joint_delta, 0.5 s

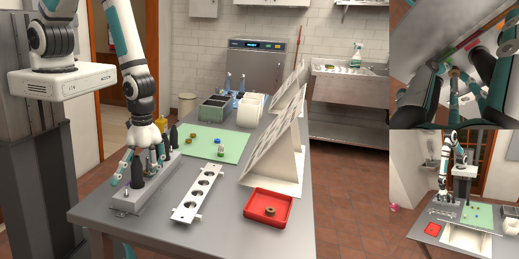R joints 17 34 125 4 16 -21, 469 -118 918, 7 0 -100, 100 0 7, 23, tips 0 -20 147, 113 -36 129, 11 16 148, -11 15 148, -113 -37 129. Torso joints 798. Base. Camera 837 -796 1348, -29 89 -36, 94 33 4

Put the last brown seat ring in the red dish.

R499409514487577516485t500504498i494502505m498497497r502498498l507502506 B500500500
